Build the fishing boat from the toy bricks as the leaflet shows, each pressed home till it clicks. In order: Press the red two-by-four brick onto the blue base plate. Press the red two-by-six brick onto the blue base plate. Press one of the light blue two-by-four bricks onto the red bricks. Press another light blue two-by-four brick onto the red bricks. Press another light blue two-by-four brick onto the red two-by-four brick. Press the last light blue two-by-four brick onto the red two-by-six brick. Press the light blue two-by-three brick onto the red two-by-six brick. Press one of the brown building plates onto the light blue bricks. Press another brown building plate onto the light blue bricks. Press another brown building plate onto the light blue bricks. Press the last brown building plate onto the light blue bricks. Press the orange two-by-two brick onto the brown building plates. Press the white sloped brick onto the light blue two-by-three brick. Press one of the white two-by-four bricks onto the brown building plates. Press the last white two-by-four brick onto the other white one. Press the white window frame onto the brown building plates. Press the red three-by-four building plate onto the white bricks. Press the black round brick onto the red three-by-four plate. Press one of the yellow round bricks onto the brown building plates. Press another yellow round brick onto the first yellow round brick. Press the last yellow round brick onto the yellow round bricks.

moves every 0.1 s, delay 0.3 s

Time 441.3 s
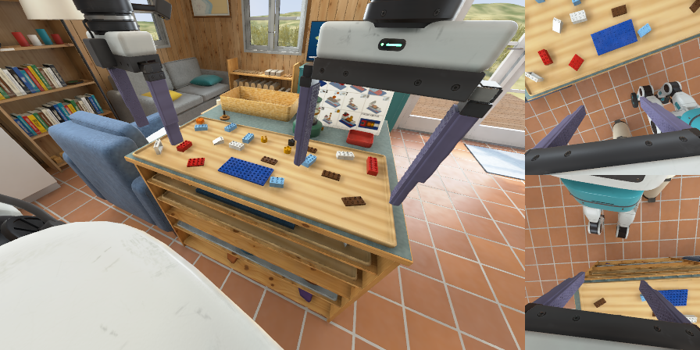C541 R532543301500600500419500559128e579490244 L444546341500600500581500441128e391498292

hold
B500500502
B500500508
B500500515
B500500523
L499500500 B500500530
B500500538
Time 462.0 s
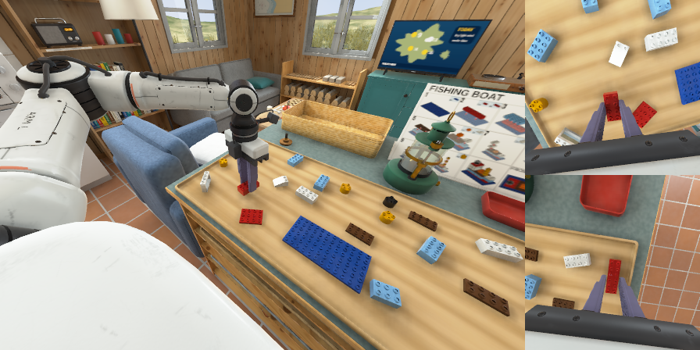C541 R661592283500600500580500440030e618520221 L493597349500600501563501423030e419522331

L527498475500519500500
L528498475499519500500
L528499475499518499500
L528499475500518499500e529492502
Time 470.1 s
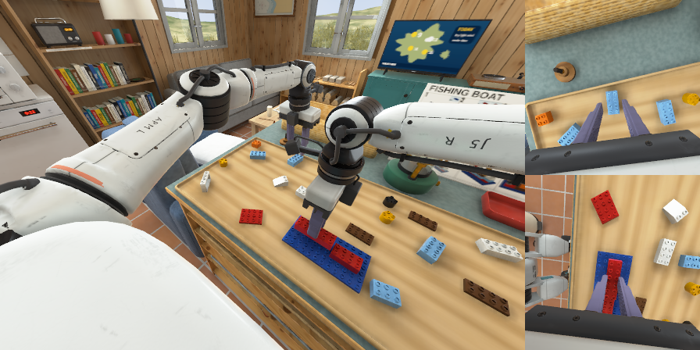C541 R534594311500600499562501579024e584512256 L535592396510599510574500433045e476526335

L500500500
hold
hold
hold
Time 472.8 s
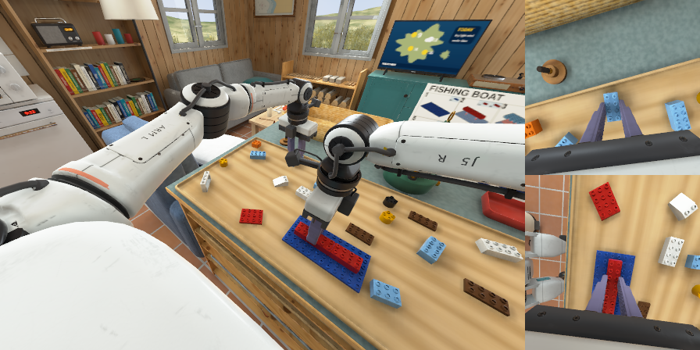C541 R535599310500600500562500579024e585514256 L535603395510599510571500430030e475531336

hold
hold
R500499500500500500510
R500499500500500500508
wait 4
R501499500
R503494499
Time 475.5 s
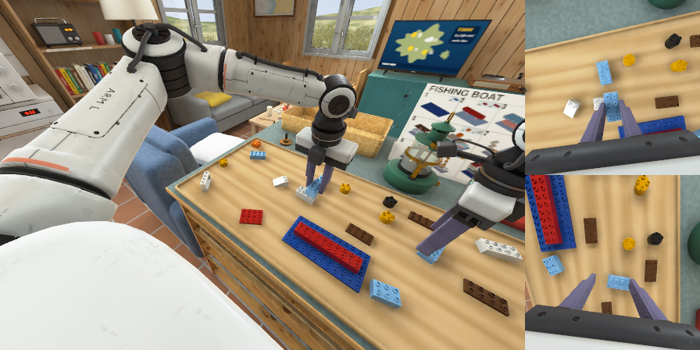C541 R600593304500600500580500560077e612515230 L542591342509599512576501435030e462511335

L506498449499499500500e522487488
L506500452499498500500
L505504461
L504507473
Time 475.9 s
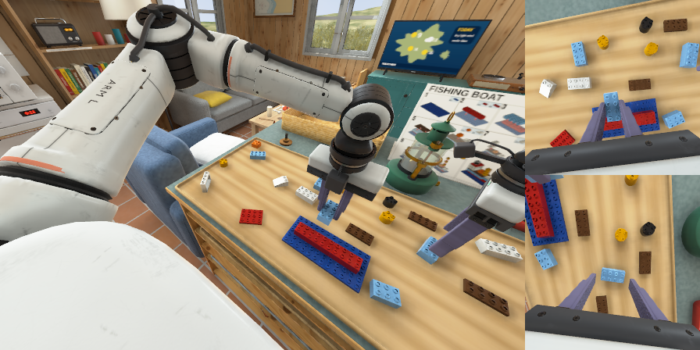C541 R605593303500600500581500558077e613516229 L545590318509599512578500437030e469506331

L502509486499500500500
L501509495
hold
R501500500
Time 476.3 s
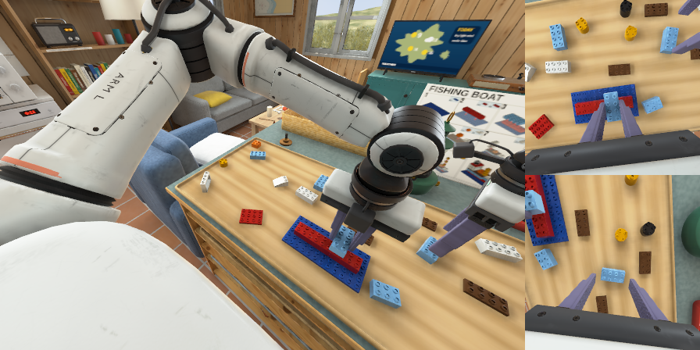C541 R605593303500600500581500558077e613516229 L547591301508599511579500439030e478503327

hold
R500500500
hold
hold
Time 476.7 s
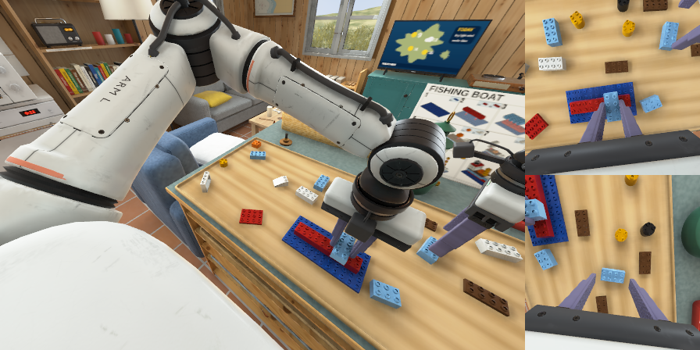C541 R605593303500600500581500558077e613516229 L547593300508599511579500439030e479504327

hold
L500504501
L500508501
L500508500
L500505500
hold
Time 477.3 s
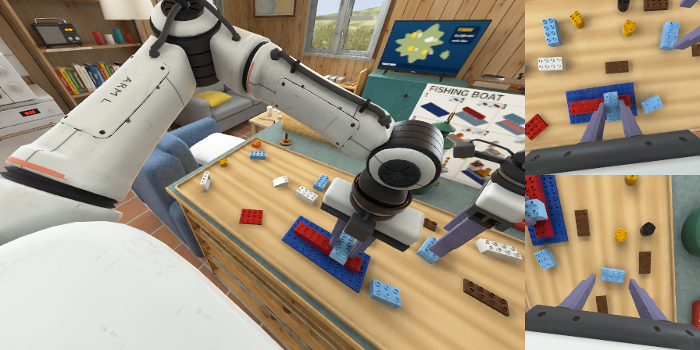C541 R605593303500600500581500558077e613516229 L547594300508599511579500439030e479505327

L501501500
L500500501
hold
hold
L500501500
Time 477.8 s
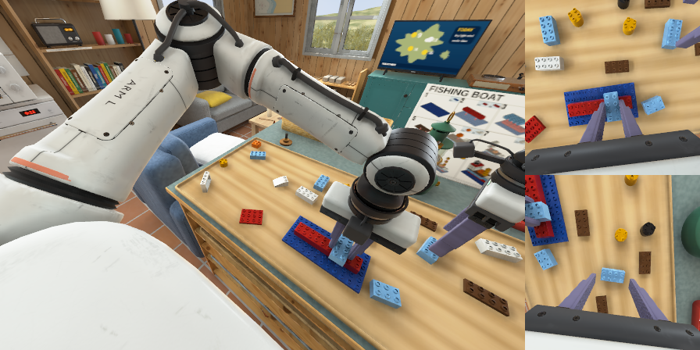C541 R605593303500600500581500558077e613516229 L548596300508599511579500438030e480506328

L500507500
L500513500
L500512500
L500510500
L500506500
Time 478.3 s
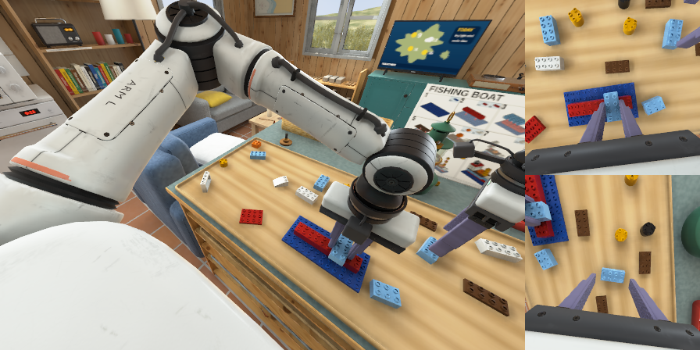C541 R605593304500600500581500558077e613516229 L548597301508599511579500439030e480506328

L500501499e500497498
hold
L500500499
hold
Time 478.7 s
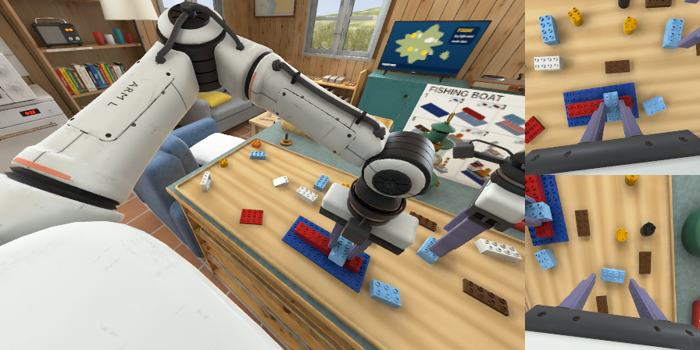C541 R605593304500600500581500558077e613516229 L548597301509599511579500439030e480507328

hold
L500500500500501500511
hold
hold
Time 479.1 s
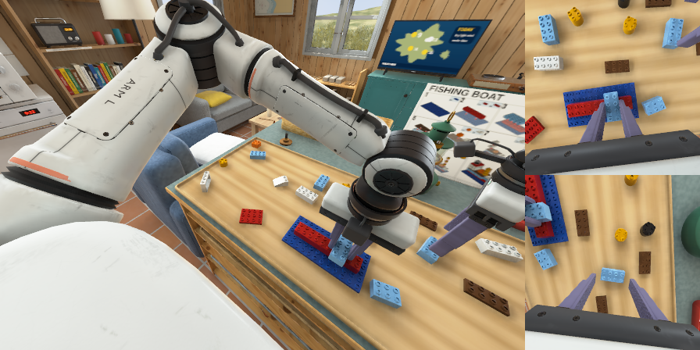C541 R605593303500600500581500558077e613516229 L548597300509599511579500439030e480505327

hold
hold
hold
L500499500
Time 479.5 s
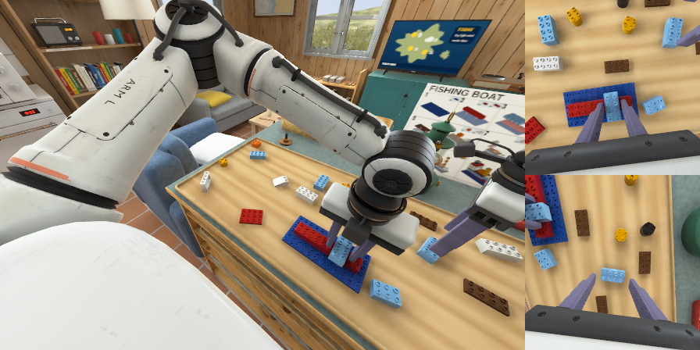C541 R605593303500600500581500558077e613516229 L548597300509599511578500438041e480506327

L500492500
L500484501
L500482505500505501500
L501486511500510502536
L502492519500514502500
L502497524500517503500
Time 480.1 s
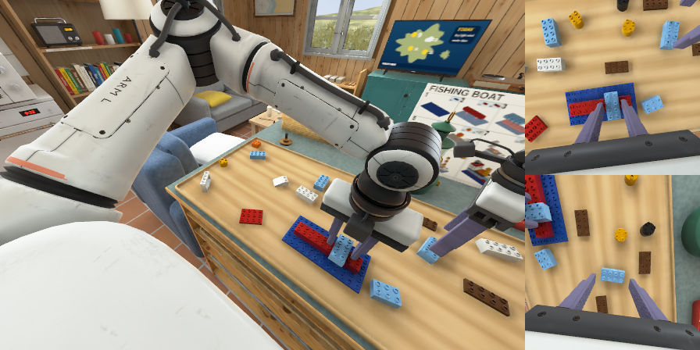C541 R605593303500600500581500558077e613516229 L548593300509599511578500438041e478504327

L503499526500518503500
L503501526501518503500
L503502526501518502500e496506504
L503502527500519502500
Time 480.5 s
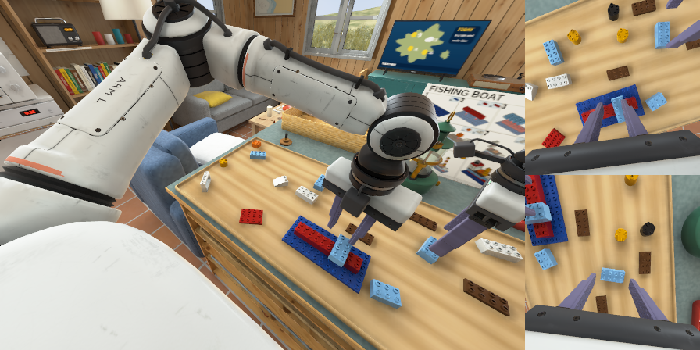C541 R605593303500600500581500558077e613516229 L548589308507599509564502423049e475506329

L502502527500519502500
L502502526500518502500
L503501526500518502500
L503501526500519502500
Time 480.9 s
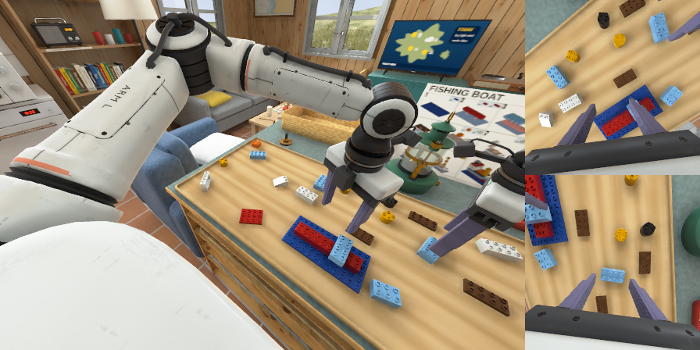C541 R605593303500600500581500558077e613516229 L550590320506600507540504408077e473510332

L503502526500519502500
L503502527500518502500
L503502526500518502500e505506500
L503502526500519501500e506503499
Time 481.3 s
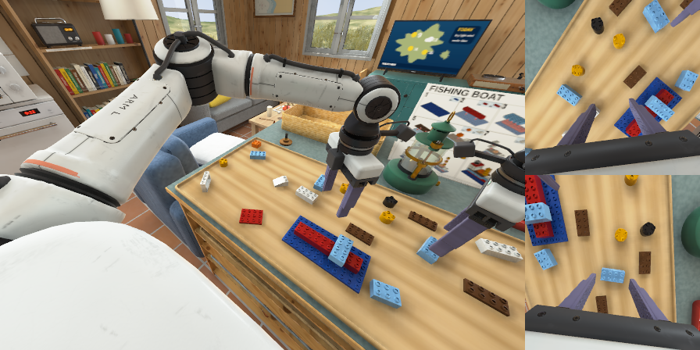C541 R605593303500600500581500558077e613516229 L551590331504600505512504401077e473515333

L503502527500519501500e507506499
L503502527500518501500
L503501526500518501500
L503501525500518501500
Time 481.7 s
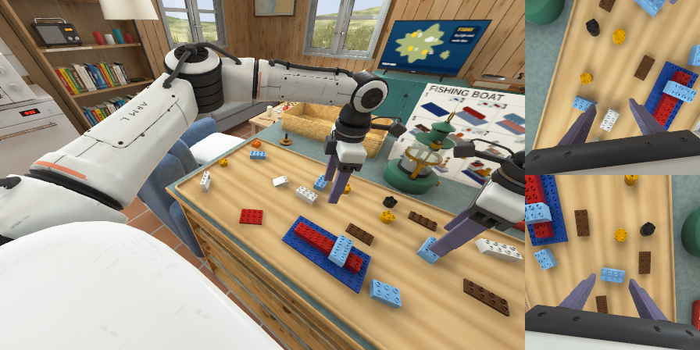C541 R605593303500600500581500558077e613516229 L552591343503600503483503401077e475518334

L503502524500517501500
L502502522500515501500
L501502516500511501500
L501502510500507500500
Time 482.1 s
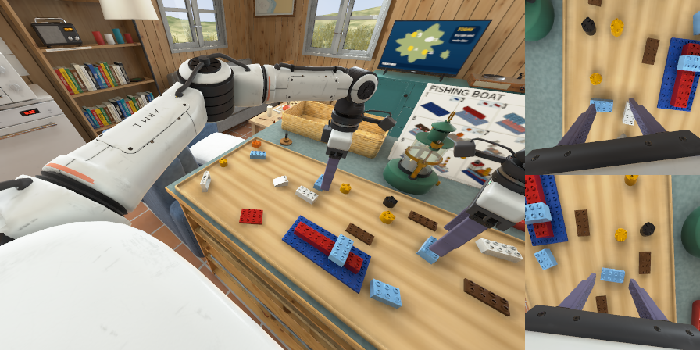C541 R605592303500600500581500558077e613515229 L553591355501600501457501410077e480522333

hold
hold
hold
hold
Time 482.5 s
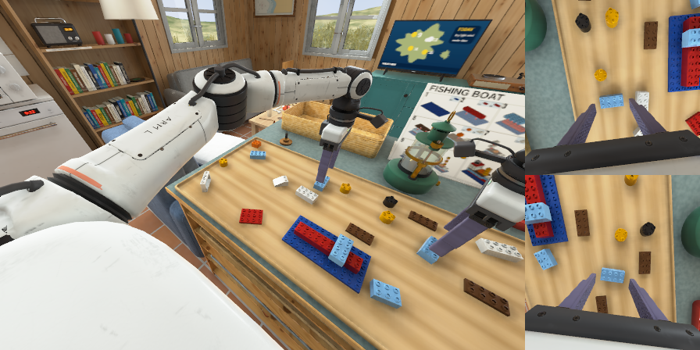C541 R605592303500600500581500558077e613515229 L553592362500600500441500419077e485525331

hold
L500508501
L500517501
L500523500
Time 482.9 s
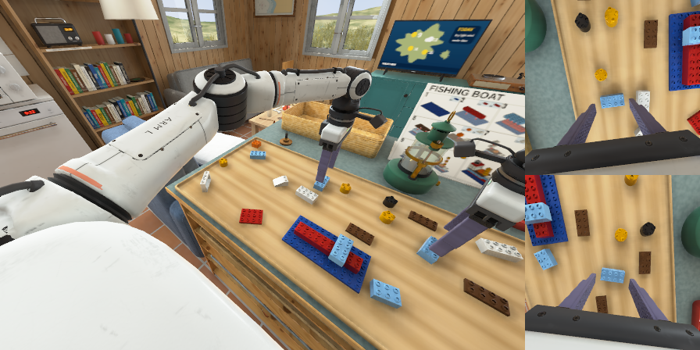C541 R605593303500600500581500558077e613516229 L553593362500600500441500419077e485525331

L500523499
L500518500e501506501
L500512500e501502500
L500505500
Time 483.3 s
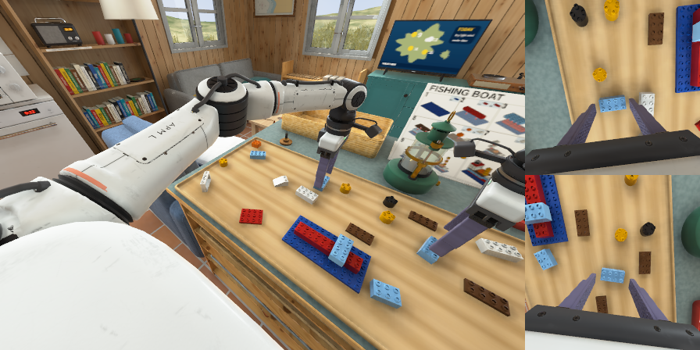C541 R605593303500600500581500558077e613515229 L553600362500600500441500419077e485528332

hold
hold
L500500500500500500470
hold
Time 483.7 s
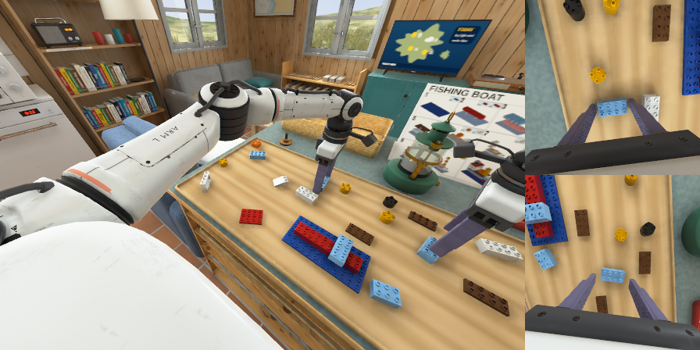C541 R605593303500600500581500558077e613516229 L553605362500600500441500419077e485530332

hold
hold
hold
hold
hold
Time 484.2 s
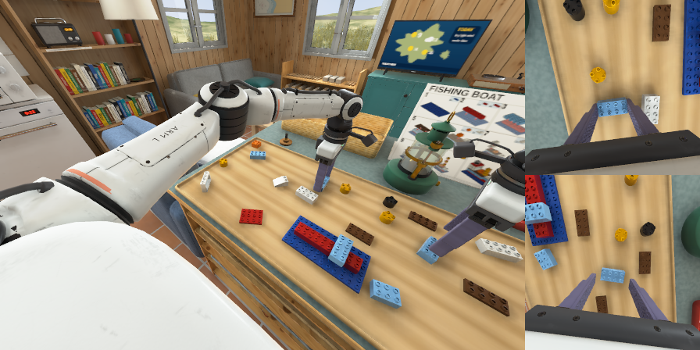C541 R605593303500600500581500558077e613516229 L553605362500600500441500419063e485530332

hold
L500492500
L500483497
L497478487
L494478474500501500500
L490482462
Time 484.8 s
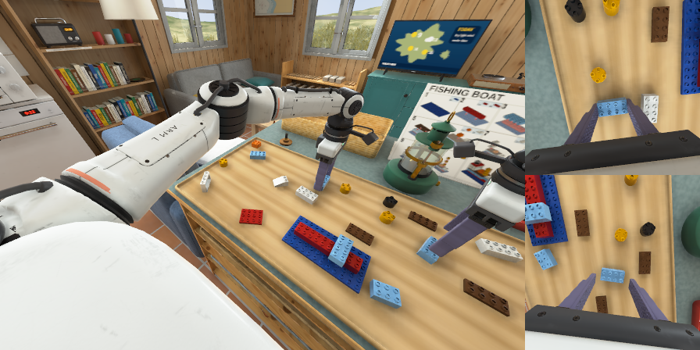C541 R605593303500600500581500558077e613516229 L553602362500600500441500419063e485530332

L488488454e480485505
L488493450499501501500e484485502
L488495449e488488501
L488496448e491491500
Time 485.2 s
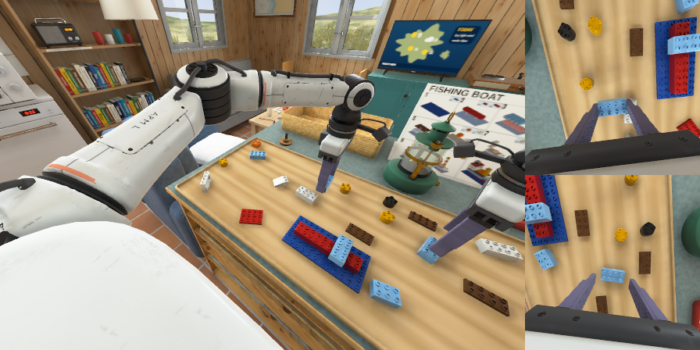C541 R605593303500600500581500558077e613516229 L550594349501600501440501420063e477523334

L488496449499501501500e494491499
L488498450e498492498
L489500453499501500500e500493498
L491504462e503497498
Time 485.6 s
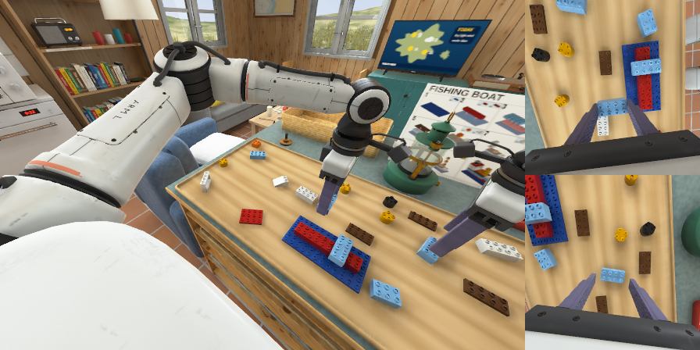C541 R605593303500600500581500558077e613516229 L545591327500600501440501420063e471517335

L494506473e503499499
L498508485
L500509495
hold
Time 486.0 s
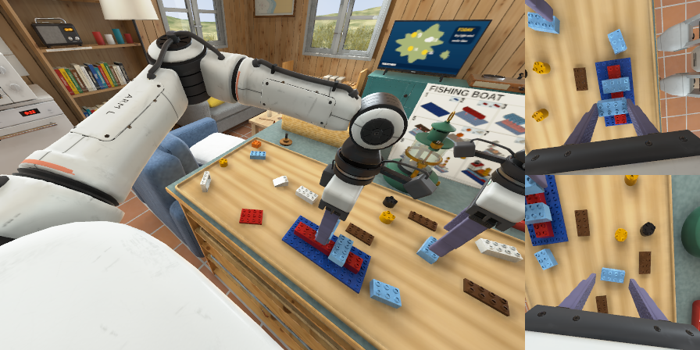C541 R605593303500600500581500558077e613516229 L541592308500600501439501421063e471514334

hold
L500500500
hold
hold
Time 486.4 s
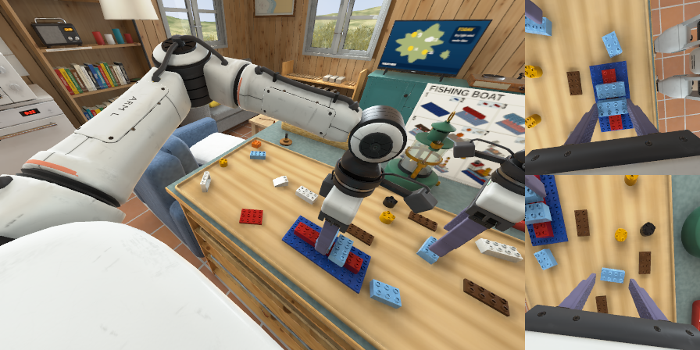C541 R605593303500600500581500558077e613516229 L541595306500600500439500421063e472515334

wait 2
R500508500 L501504499
R500517500 L502507497
R500522500 L502507497
R500523500 L502505499
R500518500
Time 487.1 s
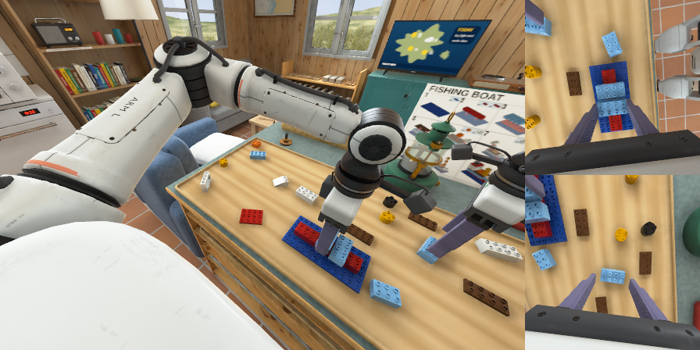C541 R605595303500600500581500558077e613516229 L541596306500600500439500421063e472515334

R500512500500500500470 L499500502
R500506500 L498500501
hold
L500500499
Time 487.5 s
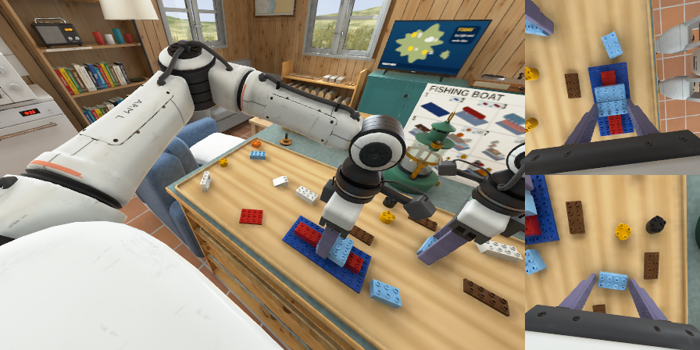C541 R605604303500600500581500558077e614521230 L541598305500600500439500421063e473517334

L501502499
L501507500
L500513500
L500512500
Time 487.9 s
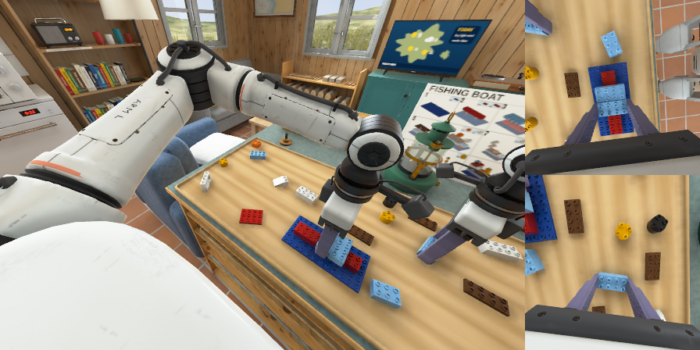C541 R605605303500600500581500558062e614521230 L541598305500600500439501421063e473517334

hold
L500506500
L500502500
L500501500
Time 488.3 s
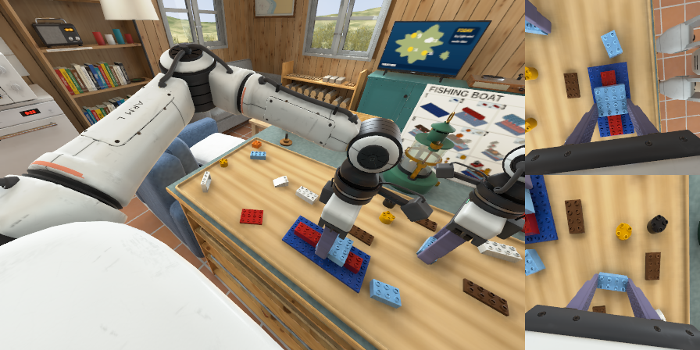C541 R605605304500600500581500558062e614521231 L541599305500600500439501421063e473518335

hold
hold
L500501500500501500511
hold
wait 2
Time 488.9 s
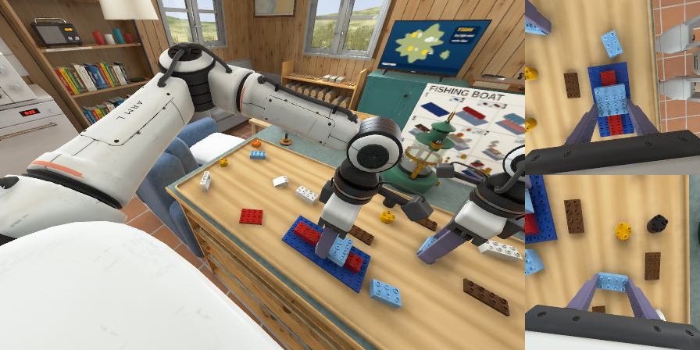C541 R605605303500600500581500558062e614521230 L541598305500600500438500421063e473517334

hold
hold
L500495500
L500487500
L498479505500501500504e494488498
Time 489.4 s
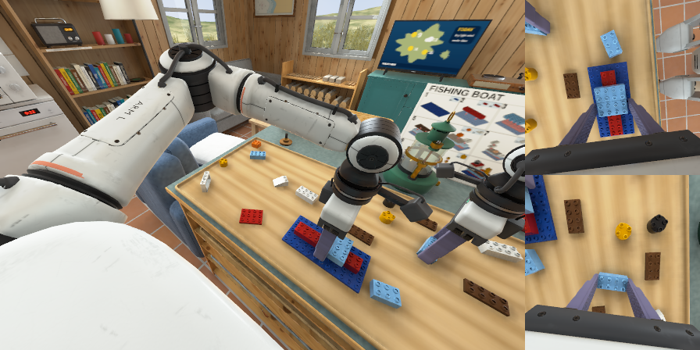C541 R605605303500600500581500558062e614521230 L541599305500600500438500422074e473518334

L495474513500504500500
R499496500 L489477524500508500500
R497489500 L484485536500511500500
R486484498500498500500 L481493545501513500500
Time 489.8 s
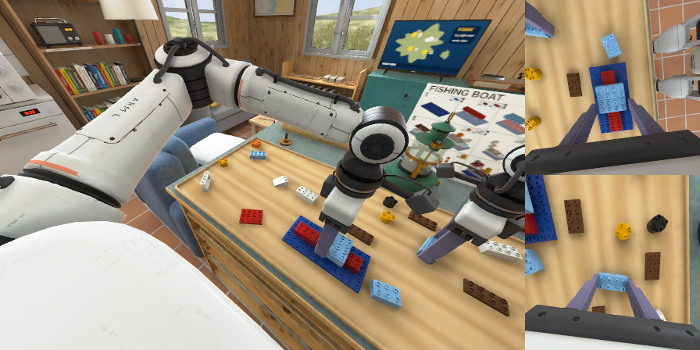C541 R605605303500600500581500558062e614521230 L541593306500600500437501422074e472515334

R470483495500495500500 L480499547501513501500e472507506
R458484493499493500500 L479503547501513501500e475506504
R452486492499492500500 L479504547501513500500e476507503
R449490491499492500500e490485507 L479504547501513500500e478508502
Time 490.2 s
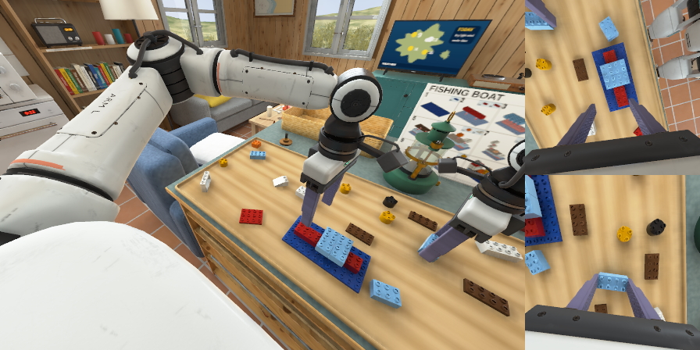C541 R602601303500600500581500559062e614519230 L534586321501600501426501433078e460515336

R448491491500492501500 L480504547502513501500
R448492491500492501500 L480504547502514501500
R449494491500492501500 L480504547501514500500
R456497493499493500500 L479504548501513500500
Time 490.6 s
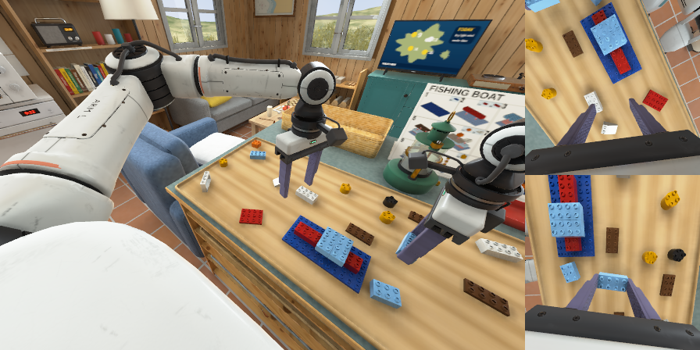C541 R582594299501600500573499568062e610512232 L525587342501600501414501449078e449518338

R466501494499494500500 L479504547502513500500e492503500
R479506496 L480504547502513500500
R491508499500499501500 L481503547502514500500
R498507500 L480504547502514501500
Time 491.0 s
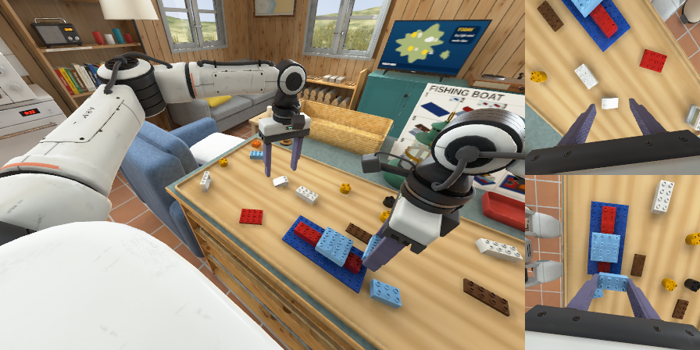C541 R560592296501600500565499576062e604508237 L516589363500600502405501468078e444522338

L480504547502513501500
R500501500 L482503544502512501500
L483503540502512500500
R500500500 L487502532501510500500
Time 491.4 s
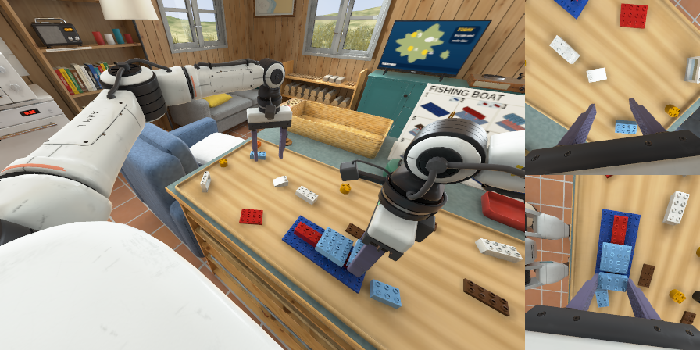C541 R555595295500600499562500578062e602509240 L506591384500600503401501488078e444525339

L492502521501506500500
L497501512
L499500505501501501500
hold
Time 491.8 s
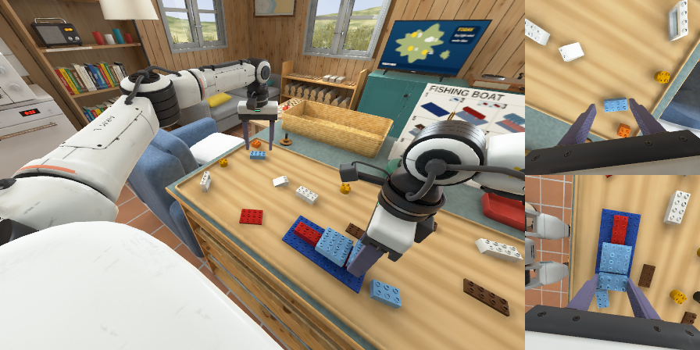C541 R555595295500600500562500578062e603510240 L498592401501600504400501505078e451528340

hold
hold
hold
R498504501 L501508500499500500500
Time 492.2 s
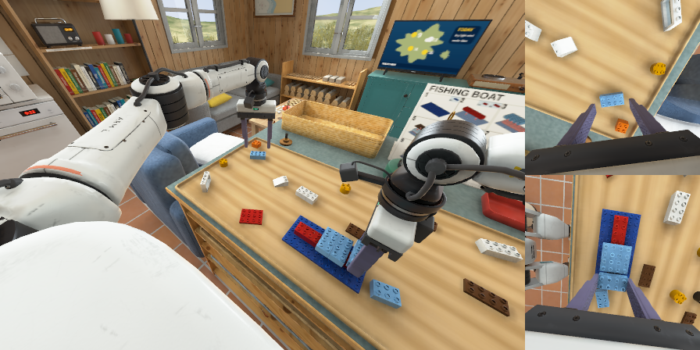C541 R554595295500600500562500578062e602509240 L497593404500600505400500508078e453528340

R496508502501500500500 L501517500497500500500
R497507502 L501523500497500500500
R499504501 L500524499497500500500e509510500
R500502499 L500519499e506506500
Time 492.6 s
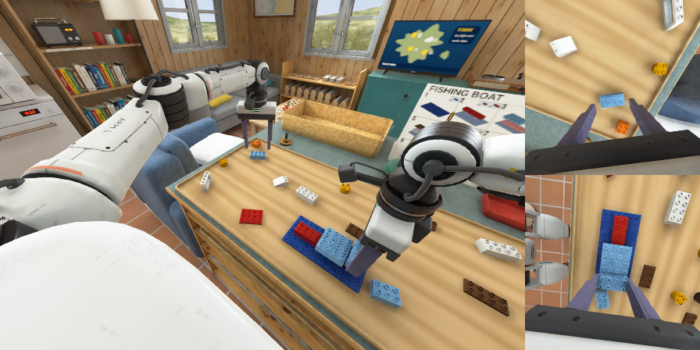C541 R554596295500600500562500578062e602510240 L497595404500600504400500508078e454529340

L500512501500500500470
R501501499 L500505500
R502501500
R501501501
